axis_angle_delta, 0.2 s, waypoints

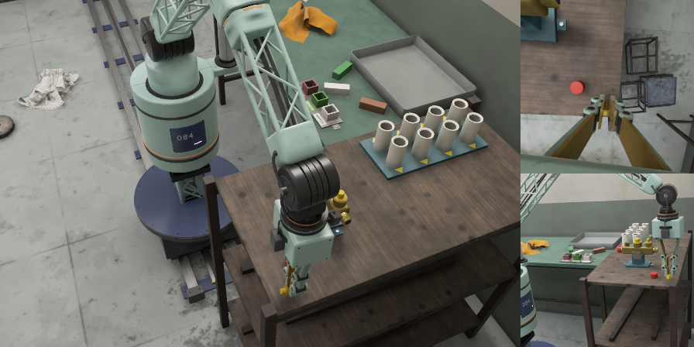R 920 28 47, 2 -2 -100, 100 -10 2, 11. Base. Camera 1404 -266 1035, -62 26 -74, 39 92 0

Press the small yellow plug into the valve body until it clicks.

position: -2.7 0.8 2.1; rotation: 0.97 -0.20 -0.15 10.3; gripper: 0.0
base: 0.0 0.0 0.0
